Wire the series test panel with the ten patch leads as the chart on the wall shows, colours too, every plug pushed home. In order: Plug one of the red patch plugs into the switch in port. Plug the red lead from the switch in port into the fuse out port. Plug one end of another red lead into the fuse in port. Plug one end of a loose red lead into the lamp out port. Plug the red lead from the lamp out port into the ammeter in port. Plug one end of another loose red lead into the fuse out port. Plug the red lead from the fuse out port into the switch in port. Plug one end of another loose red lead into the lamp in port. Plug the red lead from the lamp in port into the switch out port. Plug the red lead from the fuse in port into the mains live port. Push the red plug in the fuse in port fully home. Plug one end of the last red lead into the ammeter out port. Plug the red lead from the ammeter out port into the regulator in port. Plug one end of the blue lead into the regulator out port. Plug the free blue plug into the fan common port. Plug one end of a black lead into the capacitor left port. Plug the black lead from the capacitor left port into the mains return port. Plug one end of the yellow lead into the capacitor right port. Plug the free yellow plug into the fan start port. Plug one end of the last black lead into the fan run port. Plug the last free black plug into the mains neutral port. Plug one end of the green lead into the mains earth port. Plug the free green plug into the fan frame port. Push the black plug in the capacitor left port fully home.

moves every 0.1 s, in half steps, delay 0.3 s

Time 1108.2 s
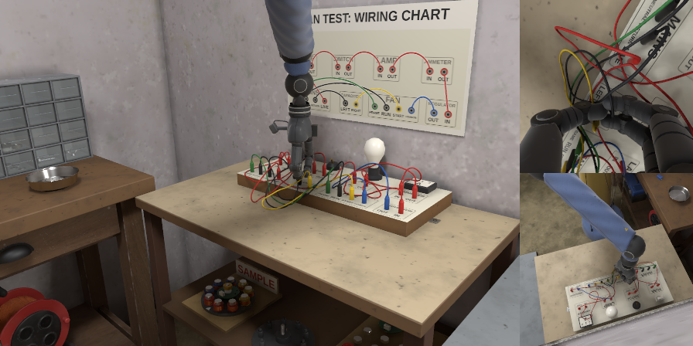C519 R527612556500600500528500596000t500490658i515504656m485502658e512478458

hold
Rt500506497i500501502m500498499
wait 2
R503502500t500507496i500500501m500497498
R503500500
Rt500502498i500505502m500503500
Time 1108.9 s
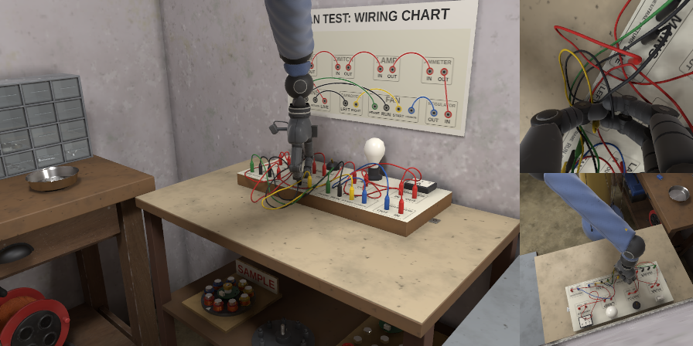C519 R527612556500600500528500596000t500490658i515504656m485501658e512479458

Rt500492500i500513504m500513502
Rt500485502i500518504m500516501
Rt500484503i500520505
Rt500487501i500516503m500513501
Rt500491500i500506501
Rt500494499i500501500
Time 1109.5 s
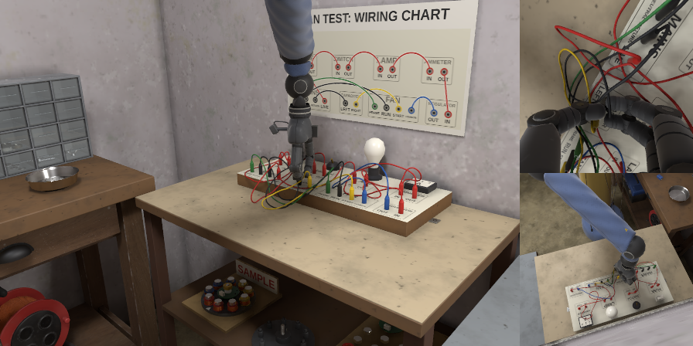C519 R527612556500600500529500596011t500481659i515516659m485513659e512479458

Rt500497499
Rt500499499
Rt500501500
Rt500502501
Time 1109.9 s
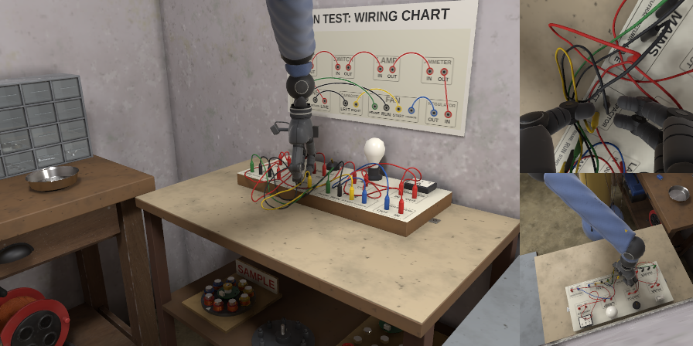C519 R527612556500600500529500596030t500471659i515525660m485523660e512479458

Rt500503501
Rt500503501
Rt500503500
hold
R496496498
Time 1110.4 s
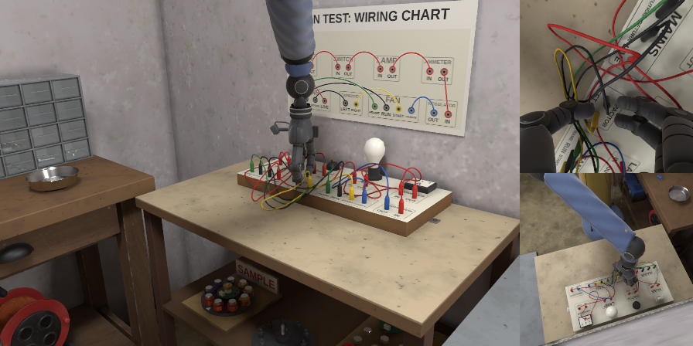C519 R527612556500600500529500596028t500474659i515524660m485523660e512479458

R497490500t500501500
R499482498
R500472497
R500464497t500498500i500501500m500502500
R500452500t500497500
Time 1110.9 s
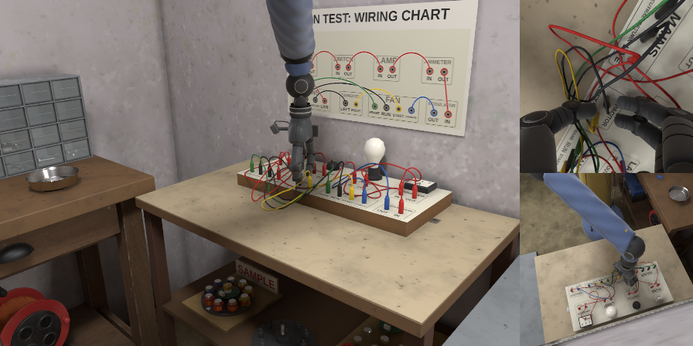C519 R527611556500600500529500596026t500475659i515524660m485523660e512478457

R500442500t500495500i500504500m500504500
R497432500e503464500
R495426497499498498500t500497500m500503500
R484434484497492490500t500494500i500506500m500506500
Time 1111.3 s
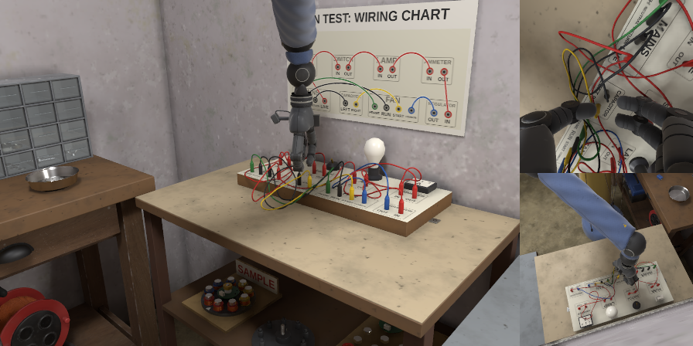C519 R528601556500600501529499596030t500472659i515525660m485525660e514473455

R471448472493486480500t500495500m500506500
R458460459495480475500
R449466452499476477500
R441468442505480488500e529468447
